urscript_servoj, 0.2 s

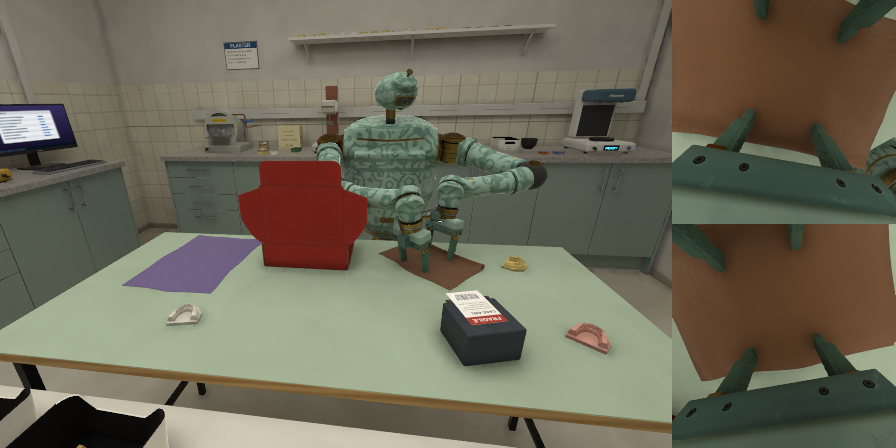R joints 82 -6 -73 58 110 -111 -37, 525 86 16, -13 14 -98, 73 69 0, 78. L joints 86 50 -89 123 100 -94 57, 437 171 15, 10 -11 -99, -72 -69 0, 78. Torso joints 248. Base. Camera 1446 -8 487, -92 -15 -35, -15 99 -2
servoj([1.4299, -0.1073, -1.2747, 1.0116, 1.9181, -1.9420, -0.6387]) # right
rq_move(74) # right
servoj([1.5083, 0.8656, -1.5575, 2.1495, 1.7453, -1.6468, 0.9871]) # left
rq_move(74) # left
set_torso([0.248])
set_base([0.000, 0.000, 0.0000])

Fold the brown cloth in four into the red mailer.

servoj([1.4255, -0.1086, -1.2759, 1.0079, 1.9112, -1.9364, -0.6435]) # right
servoj([1.5048, 0.8647, -1.5585, 2.1469, 1.7407, -1.6445, 0.9850]) # left
set_base([0.000, 0.000, -0.0001])
